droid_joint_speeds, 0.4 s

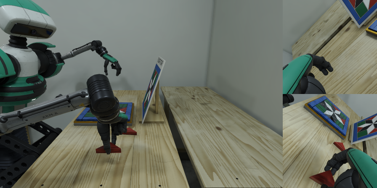R joints 62 61 -35 87 106 -92 -70, 519 -310 860, 2 2 -100, 1 100 2, 27, tips 15 25 124, 24 67 125, 6 66 125, -10 41 57, -22 42 52. L joints 124 112 -90 124 93 -73 3, 409 430 954, 0 0 -100, -98 17 0, 60, tips 15 -9 124, 24 -84 125, 7 -85 126, -10 -40 66, -21 -39 59. Torso joints 156. Base. Camera 616 -785 1155, -1 96 -27, 100 1 0

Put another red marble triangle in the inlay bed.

[-0.01, -0.11, -0.09, 0.63, -0.10, 0.31, 0.60, 0.88, 0.002, 0.009, -0.003, 0.000, -0.004, -0.003, 0.000, -0.004, -0.001, -0.002, 0.002, -0.002, -0.001, 0.001, -0.003, 0.00, 0.00, 0.00, 0.00, 0.00, 0.00, 0.00, 0.38, 0.000, 0.000, 0.000, 0.000, 0.000, 0.000, 0.000, 0.000, 0.000, 0.000, 0.000, 0.000, 0.000, 0.000, 0.000, -0.001, 0.000, 0.000, 0.000]
